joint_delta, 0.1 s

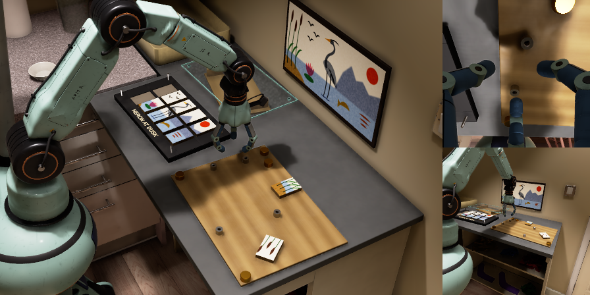R joints -3 25 99 0 49 115, 494 27 77, -1 1 -100, -37 -93 0, 56, tips 0 -36 146, 31 18 146, -31 18 146. Torso joints 286. Base. Camera -23 -1192 1171, 28 71 -64, 93 -37 0

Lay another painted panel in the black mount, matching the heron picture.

R561535436504527438501t500500500i500500500m500500500
